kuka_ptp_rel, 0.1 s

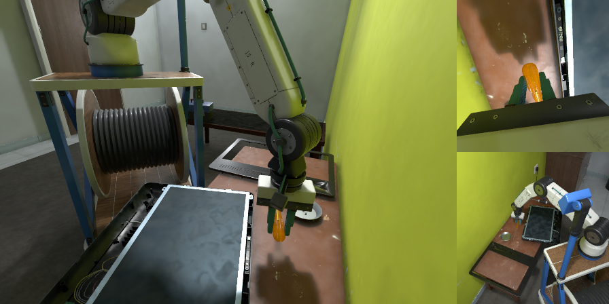R joints -26 72 75 0 34 58, 857 278 62, 0 0 -100, -53 -85 0, 26. Camera 1162 20 426, -84 35 -42, 38 93 2

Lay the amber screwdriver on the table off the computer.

PTP_REL {A1 -0.09, A2 1.32, A3 -1.11, A4 -0.34, A5 -0.02, A6 0.47}
GRIP(23.9)
